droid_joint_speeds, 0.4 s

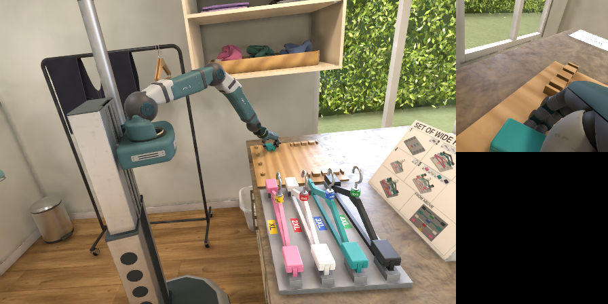R joints -26 73 76 -13 38, 676 341 29, 3 43 -90, 100 -6 1, 39, tips 16 20 124, 21 73 126, 4 75 125. Torso joints 852. Base. Camera 169 -946 603, 18 90 -39, 97 -24 -10

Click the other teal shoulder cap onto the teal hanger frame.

[-0.04, 0.03, -0.27, 0.47, -0.99, 0.75, 0.000, 0.000, 0.000, 0.000, 0.000, 0.000, 0.000, 0.000, 0.000, 0.000, 0.000, 0.000, 0.000]
